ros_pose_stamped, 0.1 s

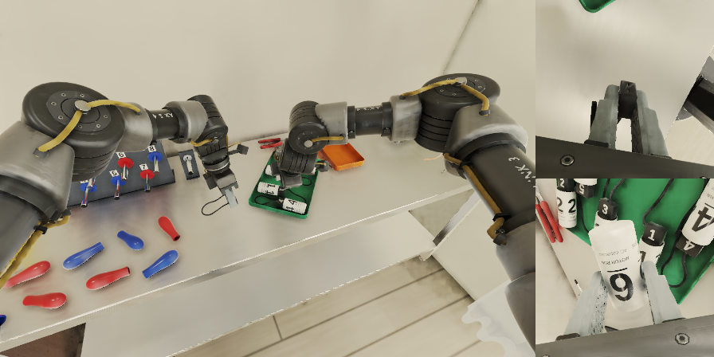R 659 -152 132, 61 -1 -79, -79 -5 -61, 34. L 606 10 95, -15 -17 -97, -93 -31 20, 13. Camera 132 -15 624, 72 -12 -69, -17 -99 0
right_pose: {position: {x: 0.6586, y: -0.1521, z: 0.1318}, orientation: {x: -0.684, y: 0.655, z: -0.236, w: 0.220}}
right_gripper: {position: 0.0336}
left_pose: {position: {x: 0.6055, y: 0.0098, z: 0.0949}, orientation: {x: 0.808, y: -0.578, z: -0.013, w: 0.115}}
left_gripper: {position: 0.0131}

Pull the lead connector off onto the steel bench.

right_pose: {position: {x: 0.6686, y: -0.1665, z: 0.1274}, orientation: {x: -0.657, y: 0.706, z: -0.194, w: 0.181}}
right_gripper: {position: 0.0000}
left_pose: {position: {x: 0.6116, y: 0.0178, z: 0.0829}, orientation: {x: 0.812, y: -0.580, z: -0.010, w: 0.060}}
left_gripper: {position: 0.0000}
